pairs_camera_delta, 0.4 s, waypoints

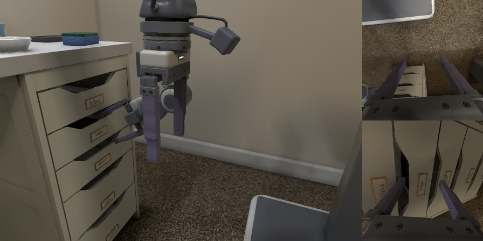R -209 20 697, -81 32 49, 44 88 16, 80. L -21 30 367, -2 92 39, -38 35 -86, 80. Camera 797, 2 -92 -39

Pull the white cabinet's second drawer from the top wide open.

R: position x=-36 y=+15 z=+23 rotation rx=-0.5 ry=+0.6 rz=-0.4 | L: position x=+0 y=+0 z=+0
